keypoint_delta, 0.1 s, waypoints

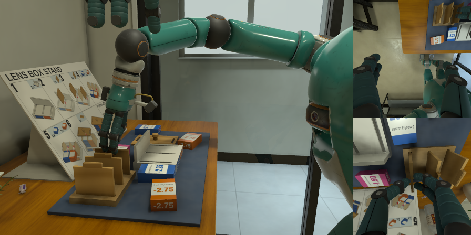R -155 228 613, -25 97 -2, -14 -6 -99, 7, tips 0 -13 145, 12 11 147, -12 11 147. L -47 -31 341, 0 100 0, 21 0 98, 126, tips 0 75 145, 12 -74 147, -12 -74 147. Base. Camera 1070, 0 25 97, 100 1 0

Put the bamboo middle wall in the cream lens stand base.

R499510500501500493503500507t500502500i500493500m500493500 L500500500 B500500500
